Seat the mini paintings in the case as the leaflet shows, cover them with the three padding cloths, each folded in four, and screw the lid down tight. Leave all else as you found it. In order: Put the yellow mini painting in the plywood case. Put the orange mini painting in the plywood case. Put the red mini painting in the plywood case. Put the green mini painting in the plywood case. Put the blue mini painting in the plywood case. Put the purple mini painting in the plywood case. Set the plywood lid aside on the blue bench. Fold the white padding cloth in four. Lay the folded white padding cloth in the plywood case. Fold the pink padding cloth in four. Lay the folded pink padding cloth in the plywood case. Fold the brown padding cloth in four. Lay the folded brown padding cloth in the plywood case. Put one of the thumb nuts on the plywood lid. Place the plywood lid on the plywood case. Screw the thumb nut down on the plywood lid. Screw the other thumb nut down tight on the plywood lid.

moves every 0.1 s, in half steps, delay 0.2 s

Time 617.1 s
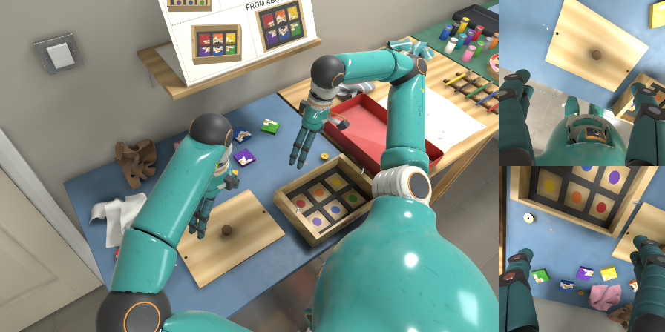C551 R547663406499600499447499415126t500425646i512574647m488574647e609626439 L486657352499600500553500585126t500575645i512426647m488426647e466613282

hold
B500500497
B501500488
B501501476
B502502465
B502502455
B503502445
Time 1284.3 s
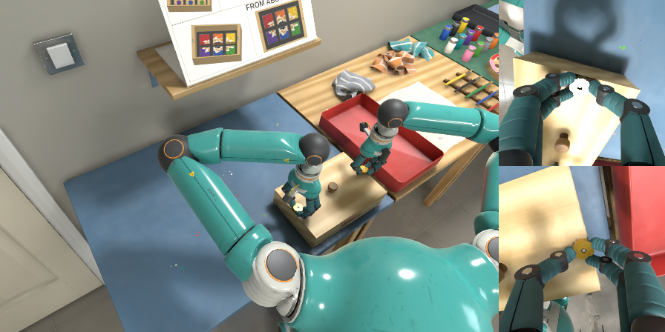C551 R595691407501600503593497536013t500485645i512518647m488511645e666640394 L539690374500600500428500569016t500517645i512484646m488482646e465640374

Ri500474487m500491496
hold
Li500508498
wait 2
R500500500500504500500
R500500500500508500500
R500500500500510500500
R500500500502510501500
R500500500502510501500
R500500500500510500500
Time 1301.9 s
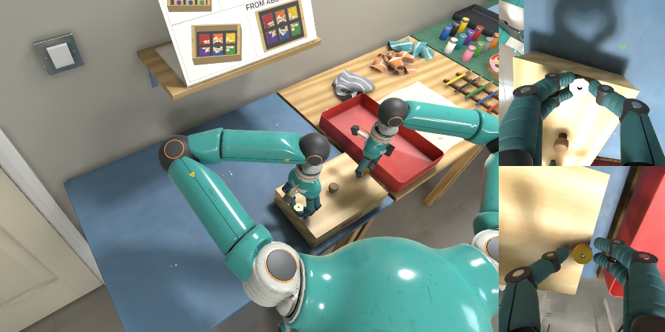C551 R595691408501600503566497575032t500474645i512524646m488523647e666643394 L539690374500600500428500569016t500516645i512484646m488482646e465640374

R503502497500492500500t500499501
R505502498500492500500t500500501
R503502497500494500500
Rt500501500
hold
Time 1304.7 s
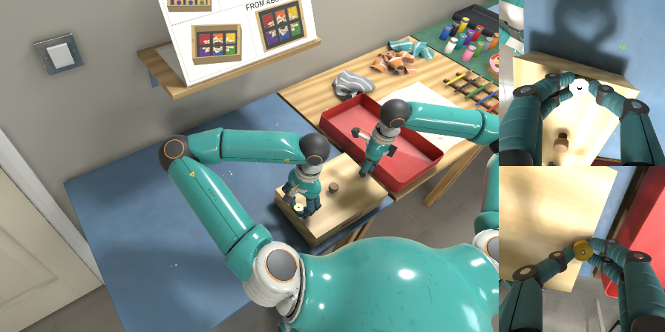C551 R596691407501600503560497580016t500483645i512517646m488514646e667642394 L539690374500600500428500569017t500516646i512484646m488482646e465640374

Lt500491497m500506499
R500508500 Lt500490496m500507498
Li500508497
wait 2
L500500500500516500500
L500500500500532500500
L500500500500538500500
L499500502500538500500
L499500502500538500500
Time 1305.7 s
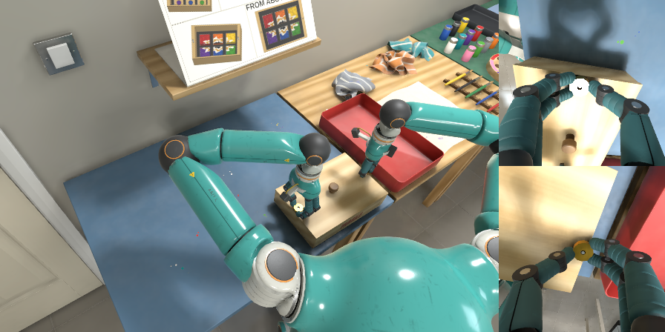C551 R596691407501600503560497580016t500483644i512517646m488514646e667642394 L539690374500600500439500579016t500516645i512484646m488482646e465640374

L500500500500538500500
L500500500500538500500t500493498i500505499m500504499
L502500501500538500500t500492497i500506498m500505498
L502500501498538499500t500491496i500507498m500506498
L500500500498538499500t500492497i500506498m500505498e498500499
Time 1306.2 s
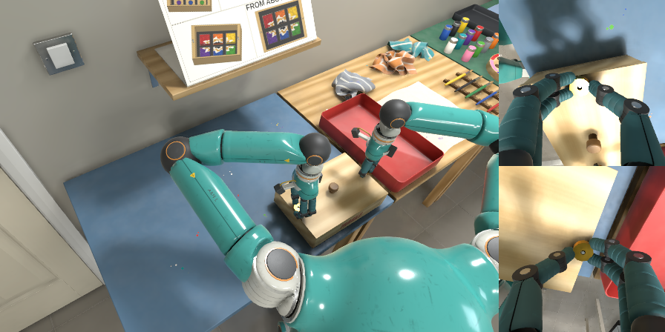C551 R596691407501600503560497580016t500483644i512517646m488514646e667642394 L540690374500600500471500596017t500516646i512484646m488482646e466643375

L500500500500538500500t500493497
L502500501500538500500
L502500501500538500500t500492497
L500500500501538498500t500493497m500504499
L502500501501538498500
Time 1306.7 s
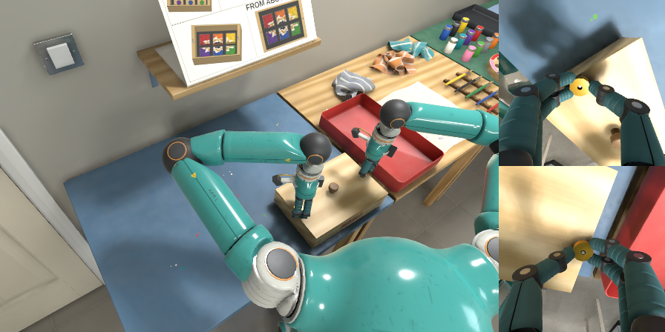C551 R596691407501600503560497580016t500483644i512517646m488514646e667642394 L540690374499600500508500600017t500517645i512484646m488482646e467644376

L502500501500538500500
L502500501500538500500
L502500501500536500500
L502500501500536500500
L502500501500538500500
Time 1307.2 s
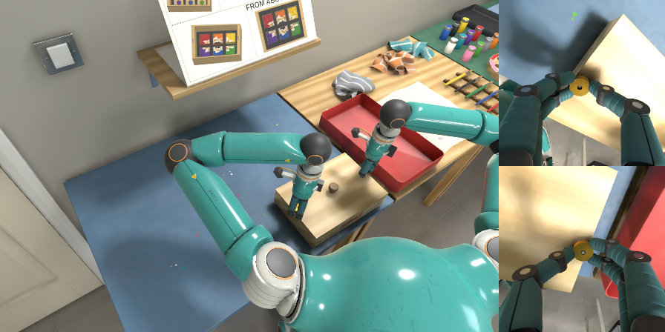C551 R596691407501600503560497580016t500483644i512517646m488514646e667642394 L540690374500600500543500590017t500517645i512484646m488482646e467646377

L502500501500538500500
L502500501500538500500t500492497i500507498m500505498
L500500500500538500500t500491497i500508498m500506498
L502500501500538500500t500490497m500507498e497502501
L502500501500536500500
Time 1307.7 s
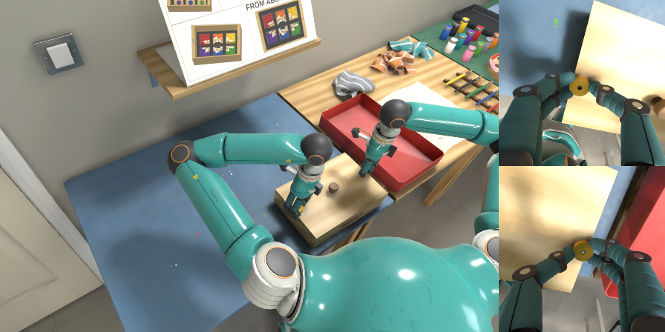C551 R596691407501600503560497580016t500483644i512517646m488514646e667642394 L540690374499600500572500569017t500516645i512483646m488482646e468649378

L503500499498536499500i500508497
L501500498499538497500t500492497i500508497m500506498
L500500500501538498500e495494496
L500500500500538500500t500491497i500509497m500507498e499482496
L501500498500538500500t500491496
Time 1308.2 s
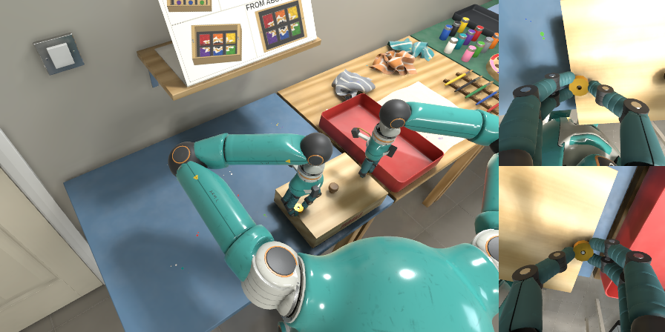C551 R596691407501600503560497580015t500483644i512517646m488514646e667642394 L541690374500600500592500539016t500516645i512483646m488482646e469651379

L501500498500536500500
L501500498500536500500
L502500501500538500500
Rt500521491i500480492 L500500500498538499500e500502500
L501500498498538499500
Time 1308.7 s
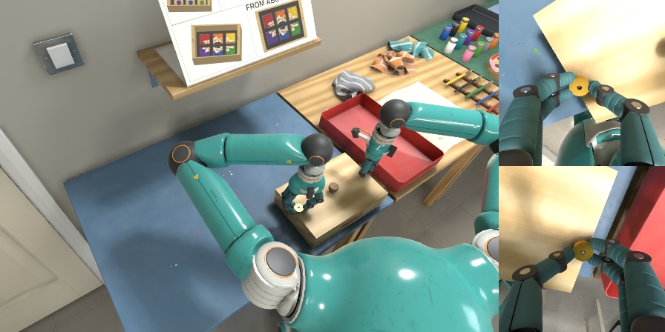C551 R596691407501600503560497580015t500483644i512517646m488514646e667642394 L541690374500600500600500504016t500516645i512483646m488482646e469650379

L501500498500538500500e501490498
L501500498500538500500e493484495
L501500498501536498500
L500500500501536498500
L500500500500538500500
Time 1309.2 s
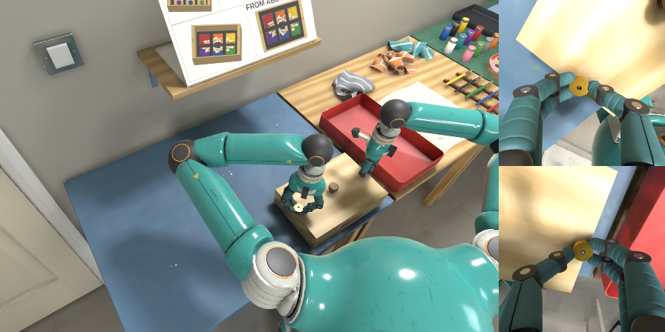C551 R596691407501600503560497580016t500483645i512517646m488514646e667642394 L541690373499600500595501468016t500516645i512483646m488482646e469648379

L501500498500538500500
L501500498498538499500
L500500500498538499500e500502500
L500500500500536500500e495488496
L501500498500536500500e498480495
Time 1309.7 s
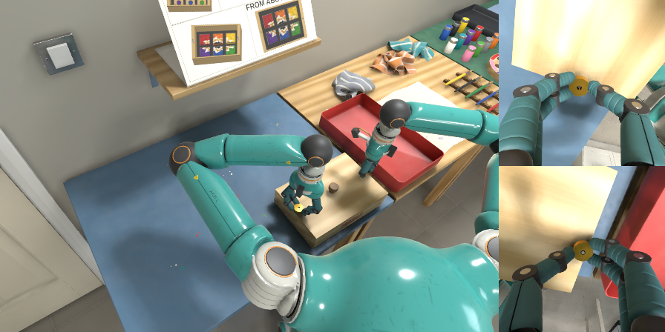C551 R596691407501600503560497580016t500483645i512517646m488514646e667642394 L541690373500600500577500436016t500516645i512483646m488482646e469651379

L501500498500538500500t500492498i500508498m500506498
L500500500498538499500t500494498i500507498
L500500500498538499500t500493497i500508497
L500500500500538500500t500491497i500509497m500507498
L500502500501538498500m500508497
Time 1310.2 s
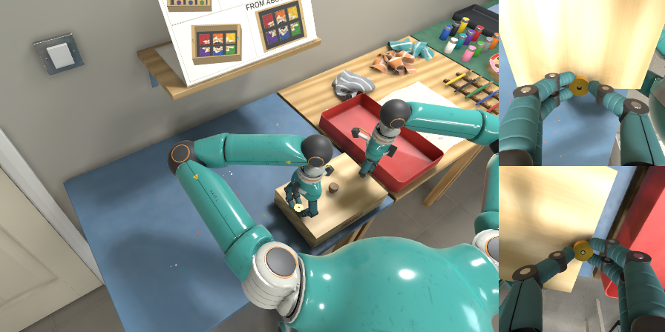C551 R596691407501600503560497580016t500483645i512517646m488514646e667642394 L540690373499600500549500413017t500516645i512483647m488482646e468649379

L498500499500536500500e498502499
L498500499500536500500e498486495
L500502500500538500500t500492497i500508497m500506498e492480493
L500500500498538499500t500493497i500507497m500505498
L498500499498538499500i500507498
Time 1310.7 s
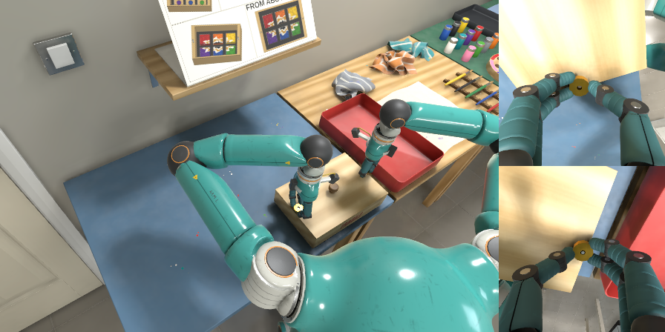C551 R596691407501600503560497580016t500483645i512517646m488514646e667642394 L540690373500600500515500401016t500516646i512483646m488482646e468650379

L498502499500538500500t500492497m500506498
L500500500500538500500t500494498
L500500500500536500500i500507498m500505499
L498500499500536500500
L498500499500538500500t500492497i500508497m500506498e493490495
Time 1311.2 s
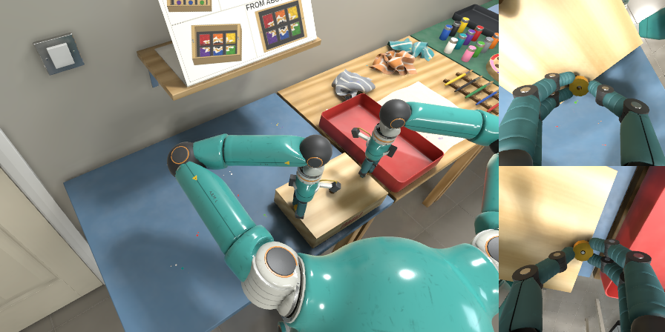C551 R596691407501600503560497580016t500483645i512517646m488514646e667642394 L540690373500600500479500402017t500516645i512483646m488481646e468650378

L500502500500538500500t500491497i500509497m500508498e494480494
L500500500500538500500
L498500499498538499500t500491496
L498500499498538499500m500508497
L500500500500536500500e499506502
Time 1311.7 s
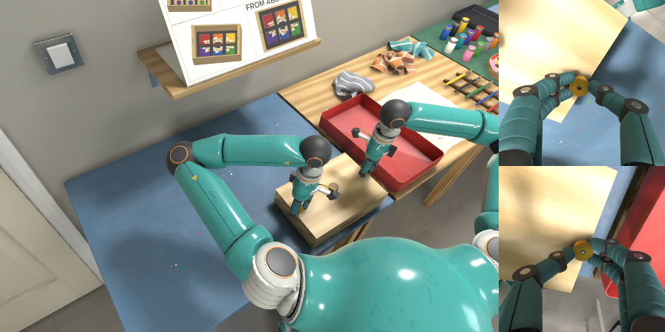C551 R596691407501600503560497580016t500483645i512517646m488514646e667642394 L540690373500600500445500416016t500516646i512483646m488481646e468649378

L500500500500536500500
L500500500500538500500
L499500502500538500500
L497500501500538500500
L498500499500538500500t500492497i500508497m500506498e502504501
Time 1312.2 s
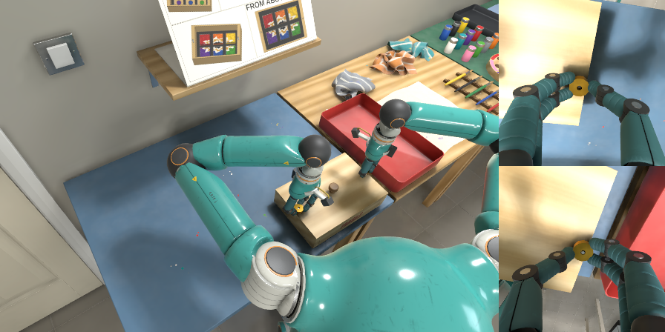C551 R596691407501600503560497580016t500483645i512517646m488514646e667642394 L539690373500600500419500441016t500516645i512483646m488482646e468651378

L500500500500538500500t500494498i500507498m500505499
L499500502500534500500t500493498
L497500501500520500500t500492497i500508497m500507498
Lt500493497i500507497m500506498
Lt500494498i500507498m500505498
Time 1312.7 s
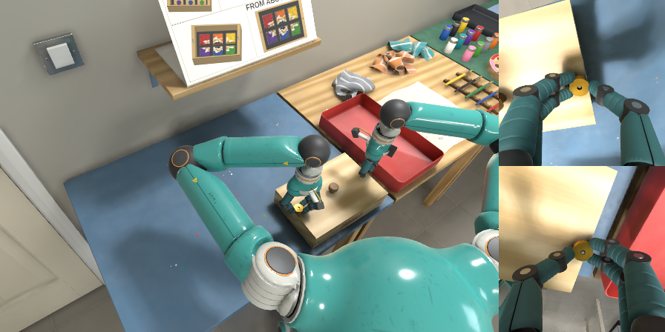C551 R596691407501600503560497580016t500483645i512517646m488514646e667642394 L539690373500600500404500471017t500516645i512483646m488481646e468654379

L500500500t500493498m500506498
Lt500494498i500506498m500505498
Lt500498499i500502499m500502499
Lt500501500i500499500m500499500
Lt500502500i500498500m500498500
Lt500503500i500497500m500497500
Lt500504500i500496500m500496500
L500502500t500507500i500494500m500493500
Li500496500m500495501
Lm500499501
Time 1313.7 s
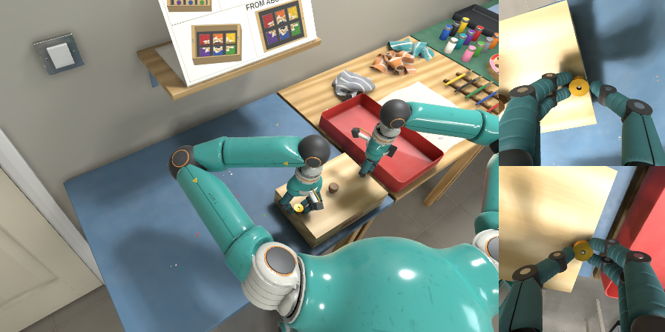C551 R596691407501600503560497580016t500483645i512517646m488514646e667642394 L539690373500600500404500472025t500520646i512479647m488477646e468654379

hold
Lm500502500
L503500503
L504500506498494499500
L502500505500460500500
L501500503500422500500e494478494
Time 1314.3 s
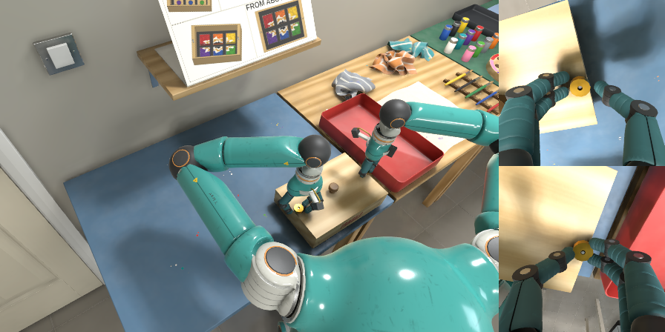C551 R596691407501600503560497580016t500483645i512517646m488514646e667642394 L540691373500600500404500471033t500525646i512476647m488475647e468654379

L500500500500406500500
Rt500520492i500479491 L500500500500402500500
L500500500499402502500
L499500502499402502500e496476494
L499500502500402500500
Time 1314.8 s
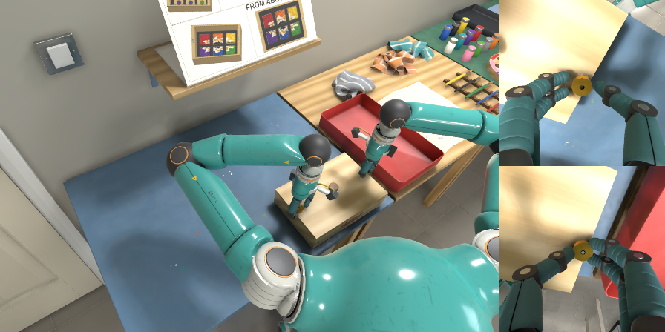C551 R596691407501600503560497580016t500483645i512517646m488514646e667642394 L540691374500600500451500413033t500525646i512476647m488475647e467650378

L500500500500404500500
L500500500500404500500e495480492
L499500502502402501500
L499500502501402503500
R500508500 L500500500500402500500
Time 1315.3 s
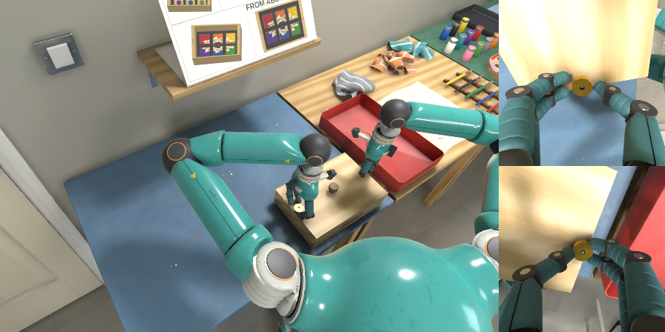C551 R596691407501600503560497580016t500483645i512517646m488514646e667642394 L540691374500600500541500409033t500525646i512476647m488475647e466644376

L500500500500402500500e497476490
L500500500500402500500
L500500500500402500500
L500502500499402502500
L499500502500402500500
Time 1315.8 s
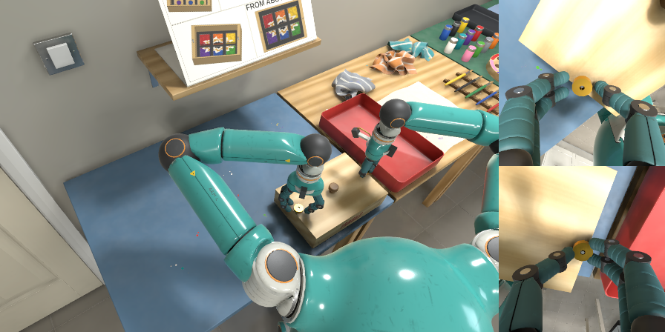C551 R596691407501600503560497580016t500483645i512517646m488514646e667642394 L540690374500600500598500479033t500525646i512476647m488475647e466639374

L499500502500404500500e501482492
L500500500499404502500
L500500500500402500500
L499500502502402501500e499480491
L499500502501402503500
